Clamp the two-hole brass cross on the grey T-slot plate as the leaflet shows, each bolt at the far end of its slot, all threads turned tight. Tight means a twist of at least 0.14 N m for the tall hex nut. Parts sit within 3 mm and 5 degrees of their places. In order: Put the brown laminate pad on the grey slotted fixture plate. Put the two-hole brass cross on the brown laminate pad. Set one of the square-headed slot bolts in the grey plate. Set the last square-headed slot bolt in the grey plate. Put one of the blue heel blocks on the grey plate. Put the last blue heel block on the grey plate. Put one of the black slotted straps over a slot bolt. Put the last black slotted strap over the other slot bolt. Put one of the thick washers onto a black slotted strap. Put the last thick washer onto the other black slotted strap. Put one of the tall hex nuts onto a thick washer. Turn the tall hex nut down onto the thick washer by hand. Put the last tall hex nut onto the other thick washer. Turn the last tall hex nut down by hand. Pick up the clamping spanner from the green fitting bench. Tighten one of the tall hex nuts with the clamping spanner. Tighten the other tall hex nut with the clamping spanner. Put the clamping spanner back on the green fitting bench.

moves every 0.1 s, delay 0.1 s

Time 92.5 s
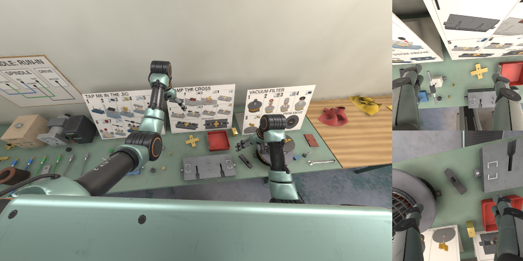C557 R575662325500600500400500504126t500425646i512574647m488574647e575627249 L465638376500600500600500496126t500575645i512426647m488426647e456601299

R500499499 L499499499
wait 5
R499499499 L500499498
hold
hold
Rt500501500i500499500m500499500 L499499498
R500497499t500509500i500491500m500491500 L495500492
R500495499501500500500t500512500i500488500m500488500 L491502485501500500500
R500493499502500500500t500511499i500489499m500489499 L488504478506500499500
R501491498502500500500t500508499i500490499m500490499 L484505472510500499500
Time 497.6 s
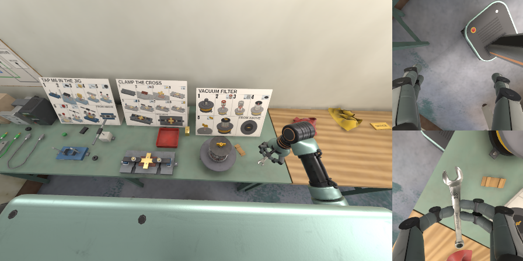C557 R589654313500600502437499578008t500486629i512511631m488510631e604616235 L418694251500600500574500433126t500575645i512426647m488426647e396592188

R487464516514472500500
R487466514516473498500t500509494i500492495m500492495
R487467514515475497500
R489471512513478497500t500510494i500491495m500491495
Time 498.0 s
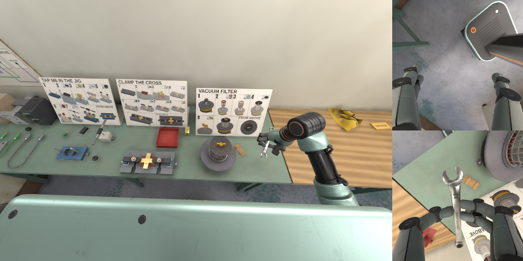C557 R583639320498598521411488543008t500486629i512511631m488510631e607614239 L418694251500600500574500433126t500575645i512426647m488426647e396592189

R491476511511482496500
R493484508508487496500
R495489505505492498500
hold
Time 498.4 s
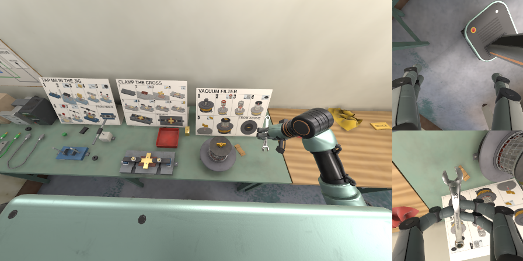C557 R579630325496594535402489518008t500486629i512511631m488510631e610612240 L418694251500600500574500433126t500575645i512426647m488426647e396592188

R500498500501499500500
R500499499
R500499499
hold
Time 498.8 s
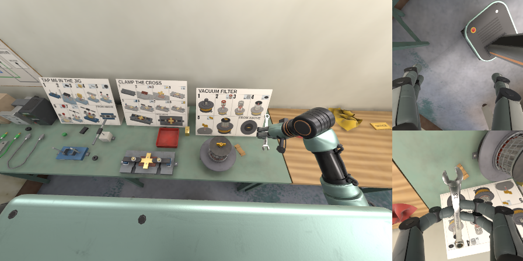C557 R579629326496593536402489516008t500486629i512511631m488510631e610611241 L418694251500600500574500433126t500575645i512426647m488426647e396592188

hold
B500502500
B500508500
B500516500
B500524500
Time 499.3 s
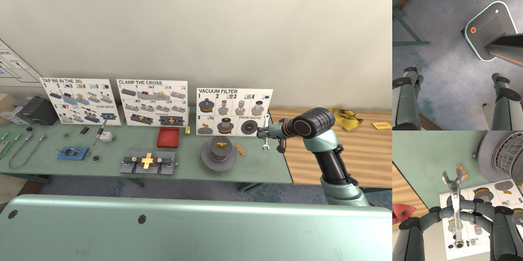C557 R579629326495593536402489516008t500486629i512511631m488510631e610611241 L417693251500600500574500433126t500575645i512426647m488426647e395592188

B500532500
B500541500
B500547500
B500553500
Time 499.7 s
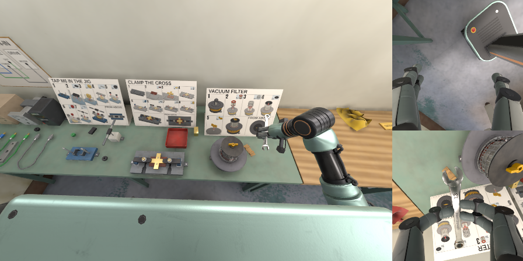C557 R579629326495593536402489516008t500486629i512511631m488510631e612611241 L417694251500600500574500433126t500575645i512426647m488426647e398592188

B500558500
B500561500
B500564500
B500566500
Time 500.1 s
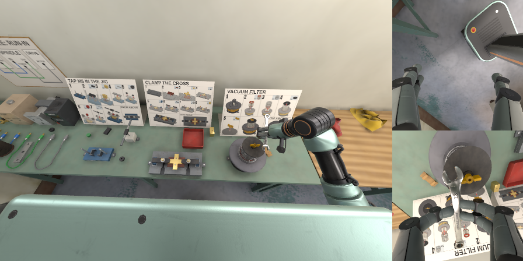C557 R579629326496593536402489516008t500486629i512511631m488510631e614611240 L417694251500600500574500433126t500575645i512426647m488426647e399592188

B500569501
B500570501
B500570500
B500566500
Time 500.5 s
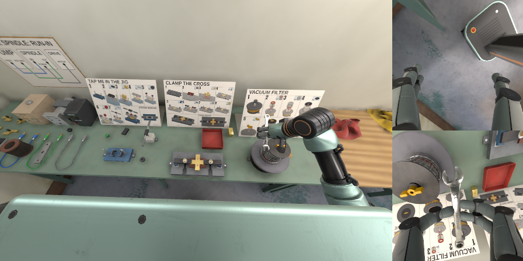C557 R579629326496593536402489516008t500486629i512511631m488510631e614611240 L418694251500600500574500433126t500575645i512426647m488426647e400592188

B500565500
B500560500
Rt500510495m500491494 B500557500
B500551500
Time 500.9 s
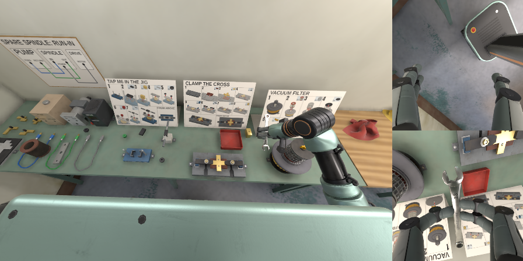C557 R579629326496593536402489516008t500486629i512511631m488510631e614611240 L418694251500600500574500433126t500575645i512426647m488426647e400592188

B500544500
B500537500
B500529500
B500522500
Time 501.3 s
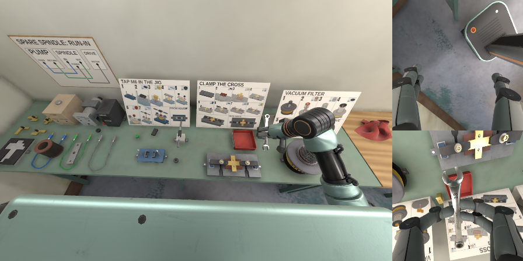C557 R580629326496593536402489516008t500486630i512511631m488510631e613611240 L418694251500600500574500433126t500575645i512426647m488426647e399592188

B500513500
B500505500
hold
hold
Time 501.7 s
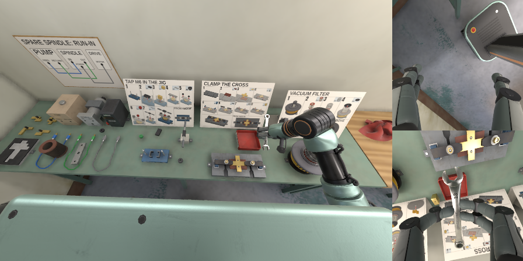C557 R579629326496593536402489516008t500486630i512511631m488510631e612611240 L418694251500600500574500433126t500575645i512426647m488426647e397592188

R499507500498499501500
R496516500496497501500
R493528501494495501500
R492538501491494502500
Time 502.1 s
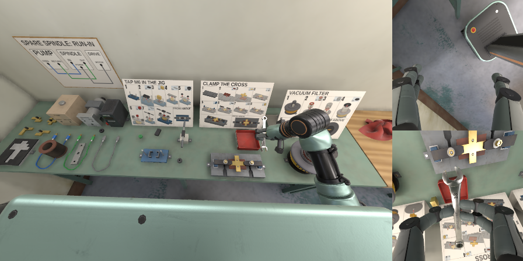C557 R578634326493595532402489514008t500486630i512511631m488510631e607614241 L417694251500600500574500433126t500575645i512426647m488426647e396592189

R492546501489493503500
R492551501489491504500
R493546501490492504500
R494536501492494503500
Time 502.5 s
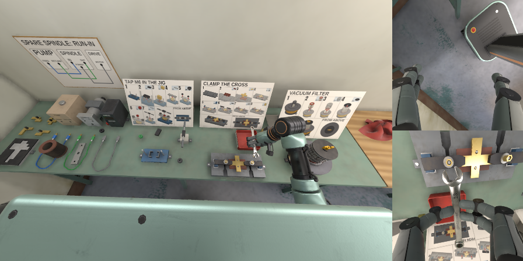C557 R574655326485598515401485504008t500486630i512511631m488510631e592622242 L418694251500600500574500433126t500575645i512426647m488426647e396592188

R496523500495496501500
R498515500498498500500
R499510499
R500509499500500500500
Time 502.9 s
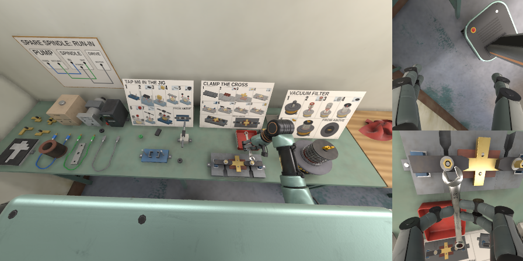C557 R573665326483598507402483500008t500486630i512511631m488510631e585625245 L418694251500600500574500433126t500575645i512426647m488426647e396592188

hold
R500500500
hold
R500499499
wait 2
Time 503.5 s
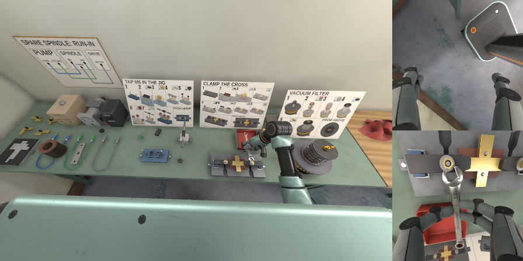C557 R573667326483598507401483500008t500486630i512511631m488510631e584625244 L418694251500600500574500433126t500575645i512426647m488426647e396592188

hold
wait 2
R501499500500502499500
R502499500499505497500
R503499501499507495500
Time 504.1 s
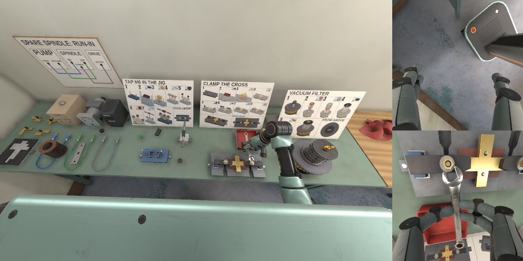C557 R573667326484598507401484502008t500486630i512511631m488510631e584625244 L418694251500600500574500433126t500575645i512426647m488426647e396592188

R504500501499507494500
R503501500499505495500
R501503499
R501504499
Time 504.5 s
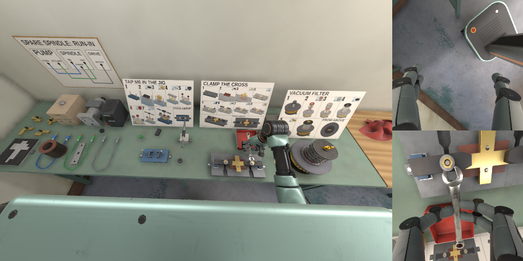C557 R575668327492599507401491511008t500486630i512511631m488510631e580626245 L418694251500600500574500433126t500575645i512426647m488426647e396592188

R501504499
R501503498
R501501497
R500499497
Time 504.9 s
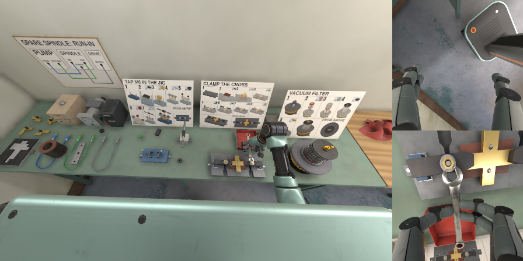C557 R575670326492599506401491511008t500486630i512511631m488510631e580626245 L418694251500600500574500433126t500575645i512426647m488426647e396592188

R498499498500498500500
R497499498500496500500
R496499499500494500500
R495499498500492500500
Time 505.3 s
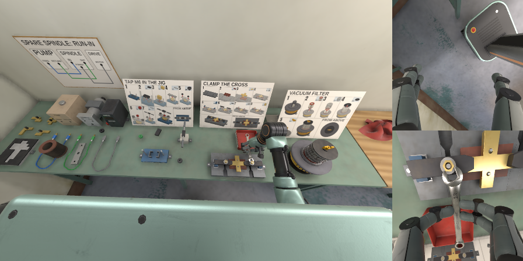C557 R574670326492599506401491507008t500486630i512511631m488510631e580627244 L418694251500600500574500433126t500575645i512426647m488426647e396592188

R495499498500492500500
R496499497500493500500
R497499497500493500500
R498499496500494500500
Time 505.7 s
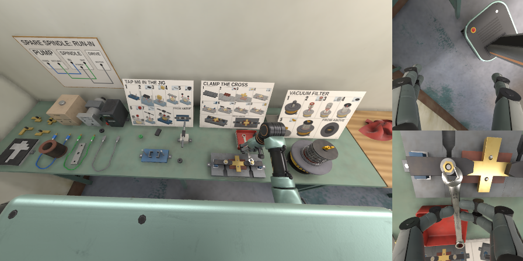C557 R572670325491599505400491495008t500486630i512510631m488510631e578627244 L418694251500600500574500433126t500575645i512426647m488426647e396592188

R500499496
R502499496
R502499495
R502500495
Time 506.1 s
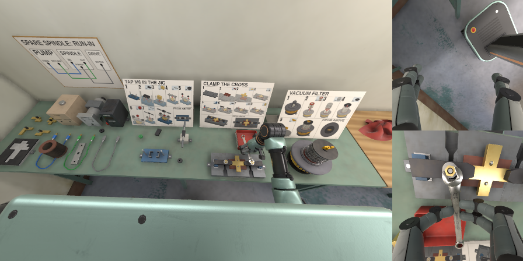C557 R572670324491599505401491491008t500486630i512510631m488510631e578627243 L418694251500600500574500433126t500575645i512426647m488426647e396592188

hold
R501499498
R501499499500499500500
R500499499
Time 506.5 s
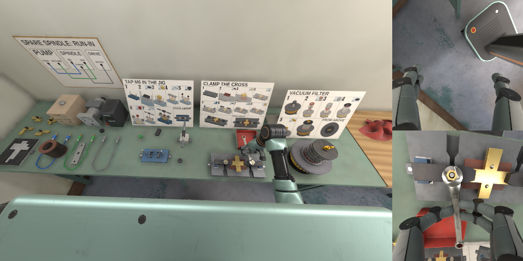C557 R572670322491599505401491491008t500486630i512510631m488510631e579627242 L418694251500600500574500433126t500575645i512426647m488426647e396592188

hold
hold
R503499500501505500500
R506499500501511500500
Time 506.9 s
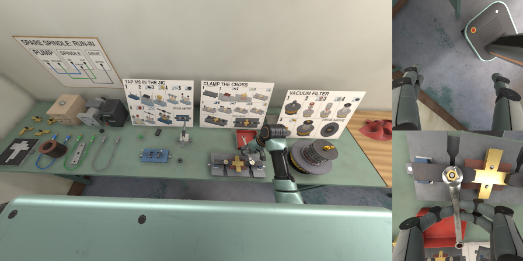C557 R572670322491599505401491492008t500486630i512510631m488510631e579627242 L418694251500600500574500433126t500575645i512426647m488426647e396592188

R508499500500516500500
R511499499500520500500
R513500498500524500500
R514500497500527500500
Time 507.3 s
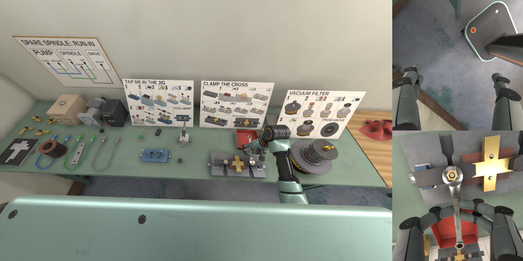C557 R577670323493599507402492518008t500486630i512511631m488510631e582626241 L418694251500600500574500433126t500575645i512426647m488426647e396592188

R514499495500529500500
R514499494500529500500
R513500492500528501500
R512499491500529500500
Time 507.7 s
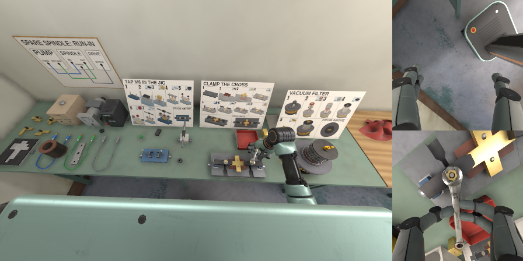C557 R582670321496599509419492558008t500486630i512511631m488510631e588624237 L418694251500600500574500433126t500575645i512426647m488426647e396592188

R511499489500529500500
R510499489500528500500
R508499489500526500500
R506499489500522500500
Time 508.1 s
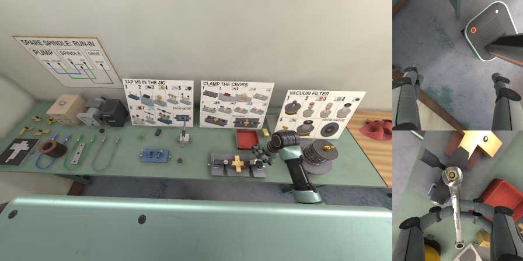C557 R587670316501599510451492587008t500486630i512511631m488511631e593622233 L418694251500600500574500433126t500575645i512426647m488426647e396592188

R505500491500518500500
R503500493500513500500
R502499496500507500500
hold
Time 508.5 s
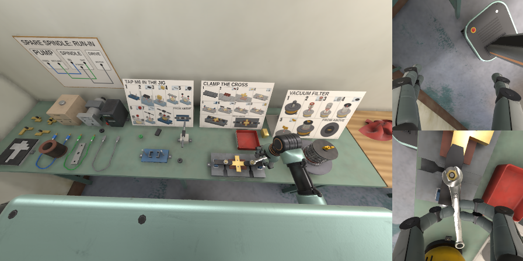C557 R589670313503599510473491596008t500486630i512511631m488511631e595621229 L418694251500600500574500433126t500575645i512426647m488426647e396592188

hold
R501499499500500500500
R501499498500503500500
R502500496500506500500
R502500495500508500500
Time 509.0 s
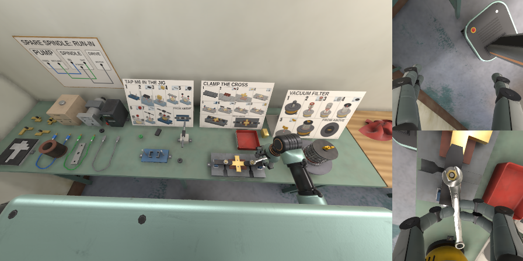C557 R589670313504599510476491597008t500486630i512511631m488511631e596621229 L418694251500600500574500433126t500575645i512426647m488426647e396592188

R502499494500510500500
R502499494500510500500t500510493
R502499494500510500500
R501499493500511500500
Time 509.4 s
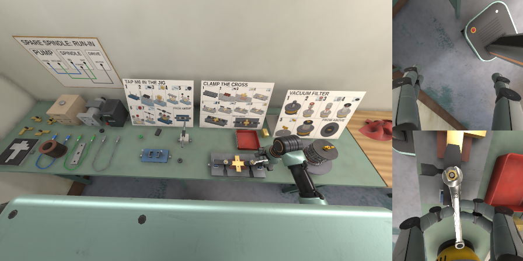C557 R589670311505599509490491599008t500486630i512511631m488511631e596620227 L418694251500600500574500433126t500575645i512426647m488426647e396592188

R501500493500511500500
R501500493500511500500
R501499493500511500500
R500499493500511500500
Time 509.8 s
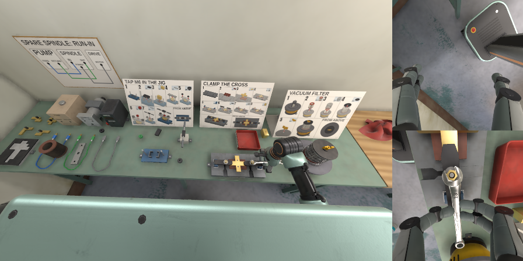C557 R590670309506599508506491599008t500486630i512511631m488511631e597620225 L418694251500600500574500433126t500575645i512426647m488426647e396592188

R500499493500511500500
R500499493500511500500
R500500493500511500500
R499499493500512500500
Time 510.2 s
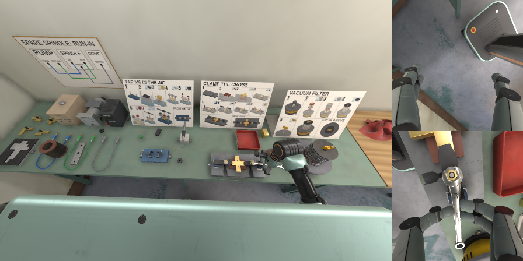C557 R589670306508599507523491597008t500486630i512511631m488511631e597619224 L418694251500600500574500433126t500575645i512426647m488426647e396592188

R499499493500512500500
R501500501500495500500
hold
hold
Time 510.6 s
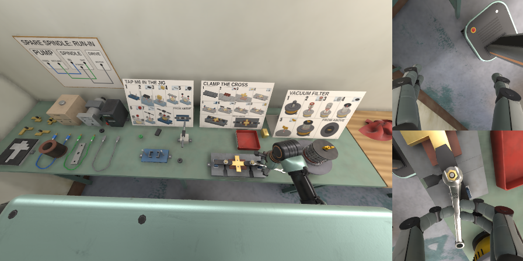C557 R589670305509599507530491595008t500486630i512511631m488511631e596619223 L418694251500600500574500433126t500575645i512426647m488426647e396592189

R500499500
hold
hold
R499499499500501500500
R498499497500504500500
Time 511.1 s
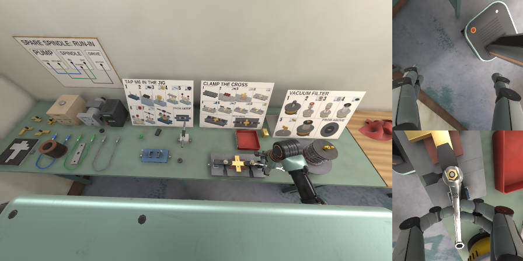C557 R589670305508599507527491596008t500486630i512511631m488511631e596619223 L418694251500600500574500433126t500575645i512426647m488426647e396592189

R498499496500507500500
R498499495500509501500
R498499494500511501500
R498499493500511500500
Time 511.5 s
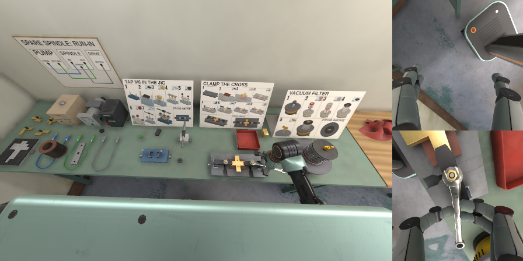C557 R589670304508599506537491593008t500486630i512511631m488511631e596620223 L418694251500600500574500433126t500575645i512426647m488426647e396592188

R497499493500511500500
R497499493500511500500
R500499501500496500500
hold
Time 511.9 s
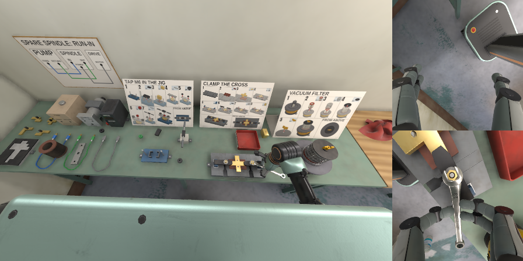C557 R588670302509599505552491585008t500486630i512511631m488511631e595620221 L418694251500600500574500433126t500575645i512426647m488426647e396592188

hold
hold
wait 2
R500499499500501500500
R499499498500504500500
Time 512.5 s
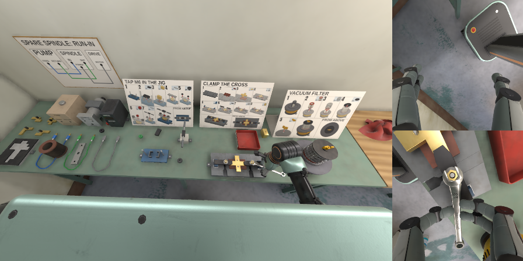C557 R588670303509599505545491589008t500486630i512511631m488511631e595620222 L418694251500600500574500433126t500575645i512426647m488426647e396592189

R498499496500507500500
R497499495500509500500
R497499495500510500500
R496499494500511500500
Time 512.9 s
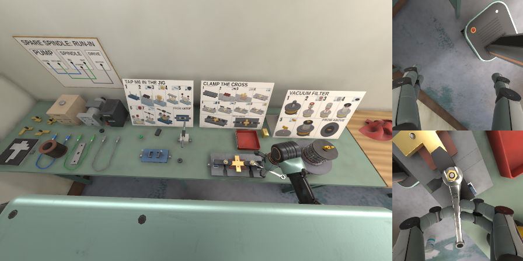C557 R587670301510599504555491583008t500486630i512511631m488511631e594620221 L418694251500600500574500433126t500575645i512426647m488426647e396592188

R496499494500511500500
R499499499500500500500
hold
hold
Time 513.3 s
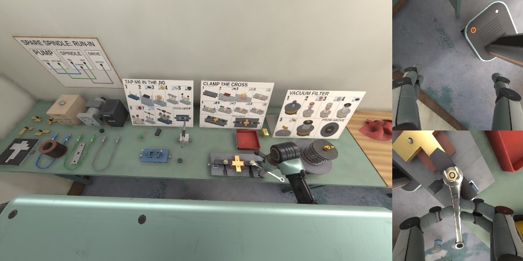C557 R587670301510599504560491579008t500486630i512511631m488511631e593620220 L418694251500600500574500433126t500575645i512426647m488426647e396592189

R500499500
hold
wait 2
R499499499499501500500
hold
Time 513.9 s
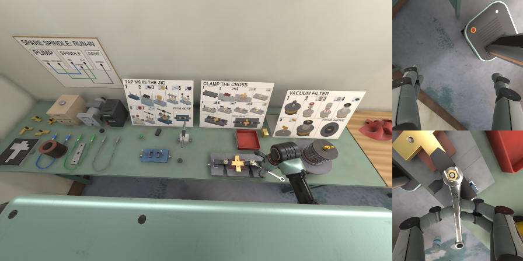C557 R587670301510599504560491579008t500486630i512511631m488511631e593620221 L418694251500600500574500433126t500575645i512426647m488426647e396592189

R499499499500502500500
R499499498500502500500
hold
R499499499
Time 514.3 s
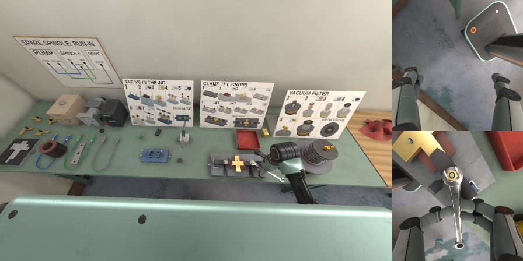C557 R587670300510599503562492578008t500486630i512511631m488511631e593621221 L418694251500600500574500433126t500575645i512426647m488426647e396592188

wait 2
R499499499500501500500
R499499498500502500500
R498499498500502500500
R498499498500502500500
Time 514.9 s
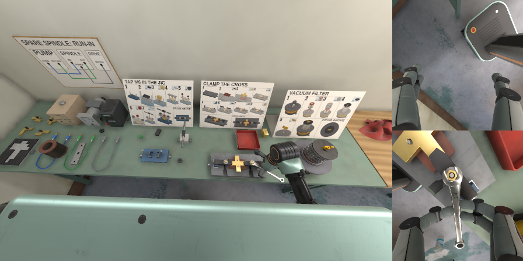C557 R587670300510599503563492577008t500486630i512511631m488511631e593621221 L418694251500600500574500433126t500575645i512426647m488426647e396592188

hold
hold
hold
R499499499500501501500
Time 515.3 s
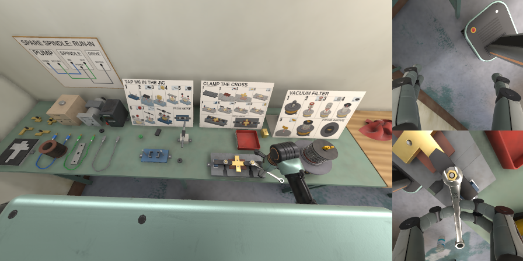C557 R586670300510599502565491576008t500486630i512511631m488511631e592621220 L417694251500600500574500433126t500575645i512426647m488426647e396592188

R499499498500502501500
R498499498500502500500
hold
R499499499500501500500
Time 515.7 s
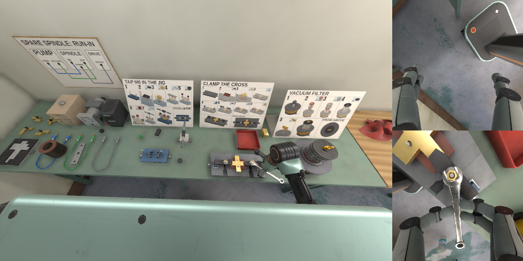C557 R586670300510599502566492575008t500486630i512511631m488511631e592621220 L418694251500600500574500433126t500575645i512426647m488426647e396592188

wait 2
R498499498500502500500
R497499497500505500500
R496499496500508500500
R496499495500510500500
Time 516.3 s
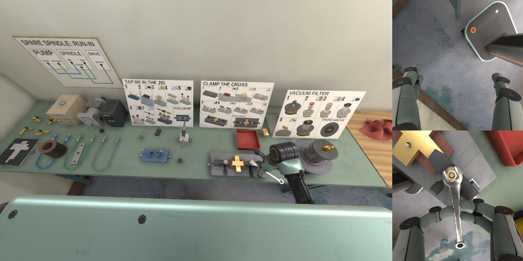C557 R586670299510599502569492572008t500486630i512511631m488511631e591621220 L417694251500600500574500433126t500575645i512426647m488426647e396592188

R495499495500511500500
R495499495500512500500
R494499495500512501500
R494499495500512500500
